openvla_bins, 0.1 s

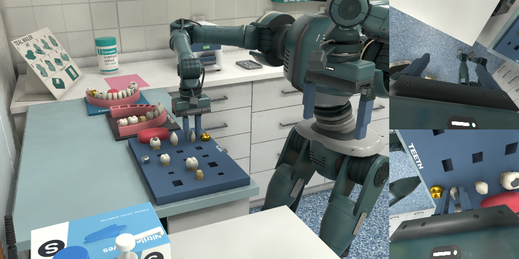R -7 15 1190, 4 92 39, -94 16 -29, 24. L 261 -15 718, 3 92 40, -52 -32 79, 110. Base. Camera 530, -3 -92 -40

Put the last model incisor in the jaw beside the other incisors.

128 128 128 128 128 128 1 128 128 128 128 128 128 255 128 128 128
